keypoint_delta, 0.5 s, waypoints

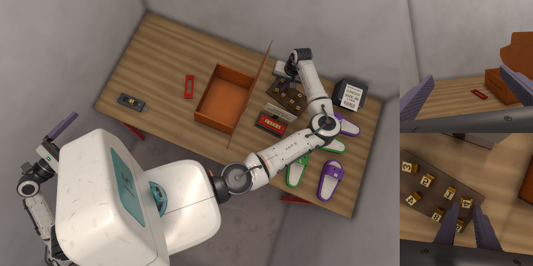R 371 1055 474, 0 100 0, -94 0 34, 27. L -389 818 215, 64 0 77, 76 -14 -64, 128. Base. Camera 1940, 0 97 23, 100 0 0

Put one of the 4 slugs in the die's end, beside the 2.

R500522500496500501504500498 L500500500 B500500500
